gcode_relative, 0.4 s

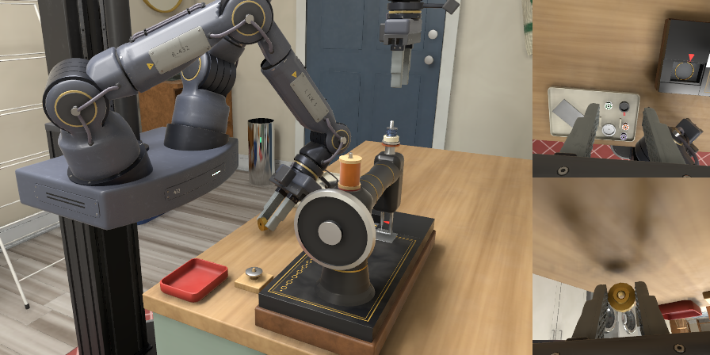R 366 2 30, -35 -60 -71, 86 -50 0, 26. L 563 218 306, 1 0 -100, 0 -100 0, 42. Base. Camera 814 -787 434, -47 82 -32, 87 49 -1

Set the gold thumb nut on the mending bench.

T1 G91 G1 X-0.6 Y0.0 Z-3.9 A-0.2 B0.4 C0.0 S16.6
